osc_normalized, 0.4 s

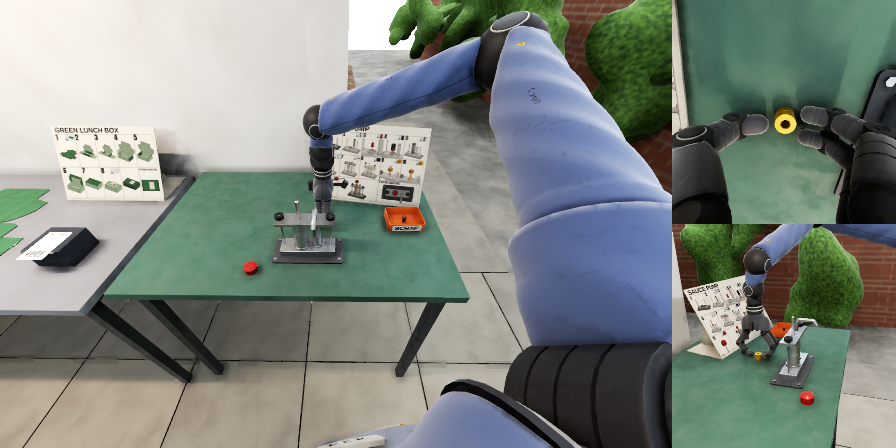R 803 -241 13, 0 0 -100, -93 36 1, 36, tips 0 -30 159, 15 29 160, -15 28 160. Camera 135 -35 608, 69 -26 -67, -36 -93 0

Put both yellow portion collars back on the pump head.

[0.001, 0.002, -0.031, 0.000, 0.000, 0.000, 0.53, 0.000, 0.000, 0.000, 0.000, 0.000, 0.000, 0.000, 0.000, 0.000]
